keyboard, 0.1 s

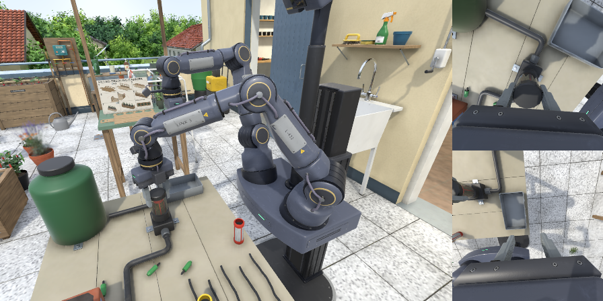R -197 310 822, 0 100 0, -43 0 90, 54. L -220 450 568, 0 100 0, 72 0 69, 51. Base. Camera 1386, -1 45 89, 100 1 0

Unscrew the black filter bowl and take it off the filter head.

L> q12 x12
